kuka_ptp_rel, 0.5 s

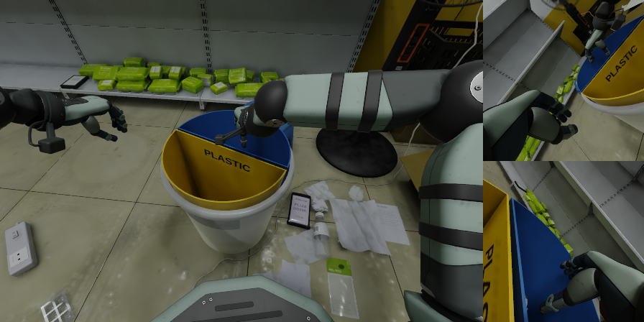R joints 129 19 62 101 56 18 -14, 584 -54 397, 26 3 -97, 96 10 26, 63, tips 12 1 106, 18 77 108, 3 76 108, -11 74 105. L joints 170 17 -14 111 -29 -19 -37, 515 230 480, 21 -14 -97, -81 54 -25, 14, tips 12 -26 105, 17 -52 105, 4 -53 106, -11 -53 102. Torso joints 51. Base. Head -6 48. Camera 131 -8 783, 66 -7 -74, -10 -99 0

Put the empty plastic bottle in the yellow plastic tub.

R: GRIP(80.4)
R: SET_thumb({thumb_x -0.2, thumb_y -1.0, thumb_z 0.3})
R: SET_index({index_x 0.0, index_y 1.8, index_z -0.1})
R: SET_middle({middle_x -0.1, middle_y 3.1, middle_z -0.3})
R: SET_ring({ring_x 0.1, ring_y 4.1, ring_z -1.2})
L: GRIP(14.3)
